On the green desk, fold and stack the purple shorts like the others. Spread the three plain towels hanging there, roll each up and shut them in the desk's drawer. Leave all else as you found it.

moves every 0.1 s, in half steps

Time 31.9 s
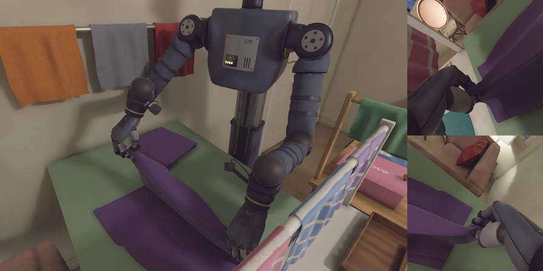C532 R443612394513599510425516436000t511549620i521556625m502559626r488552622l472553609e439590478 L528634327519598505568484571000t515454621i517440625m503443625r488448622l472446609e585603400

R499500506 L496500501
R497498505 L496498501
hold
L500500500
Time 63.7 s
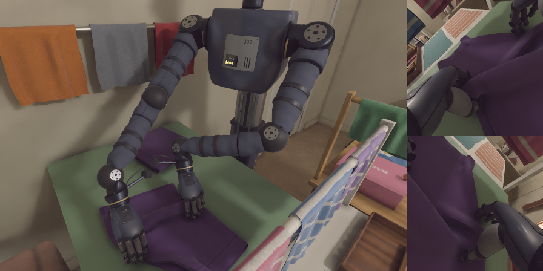C532 R453658343495600495563500422086t514496624i521597625m504596625r488596621l473593608e458576429 L488658375494600496456501590023t517462621i521427625m504421624r488415622l473413609e555586385

Rt502529501i499485501m500492500 Lt498530504i500484501m500489501r500493500l500493498
Rt502541497i499479501m500489499 Lt499535504i500479501m500484502r500490500l500490498
Rt502531496r500497500l499501500 Lt499526501i501480500m500485501r500491500
Rt502516496i500487498m500490499r500492500l499496500 Li501486499m499488501r500494500
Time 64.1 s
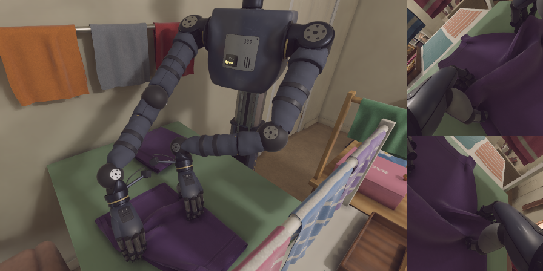C532 R453658343494600495563500422038t516529624i520580626m504585625r488590622l474588609e458576430 L488658376494600496456501590072t515496625i521408626m505410625r487406622l472405607e555586385

Rt501504498i500487498m500486500r500484500l499488500 Lm499491500r500498500
Rt500497500i500491498m500489500r500483500l499484500 Li500496499m499492500
Rt499495501r500487500l500488499 Li500502500r500501500
Rt499495501i500498500r500494500l500495500 Lt500499500i500506500m500501501r500503500l500499500
